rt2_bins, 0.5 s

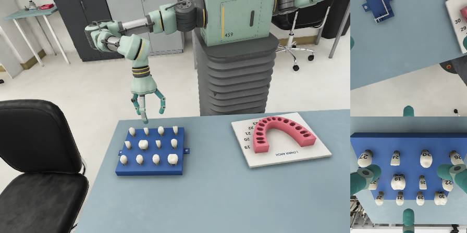R 374 -421 132, 25 -5 -97, 62 78 12, 82, tips 0 -48 147, 43 25 147, -43 25 147. L 576 323 290, 0 0 -100, 0 -100 0, 142, tips 0 82 147, 71 -41 147, -71 -41 147. Base. Camera 987 -313 628, -76 -1 -65, 9 99 -13

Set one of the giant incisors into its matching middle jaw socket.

0 129 120 123 127 143 152 184 128 143 127 115 120 127 141 120 127 128 128 128 128 128 128 0 128 128 128 128 128 128 128 128 128 128 128 128
